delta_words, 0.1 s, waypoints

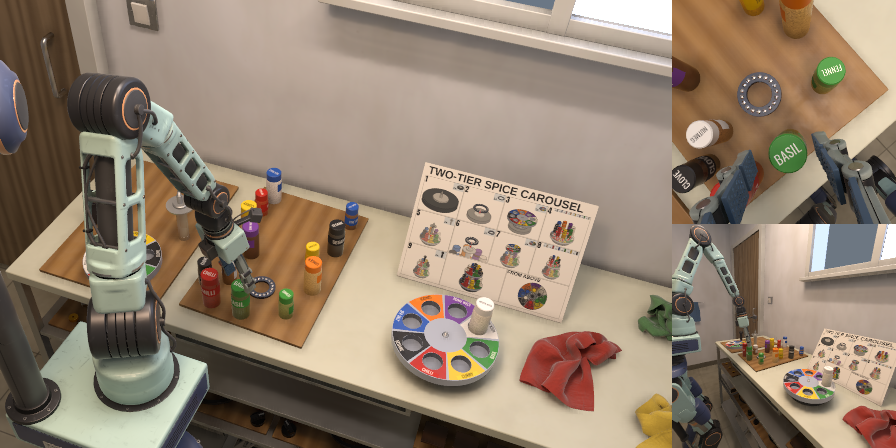R -146 1161 1055, 17 97 17, 70 0 -71, 60. Base. Camera 1302, 4 68 73, 100 -6 0

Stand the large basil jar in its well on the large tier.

R right 1 down 23 near 1 tipaway 0 B500500500
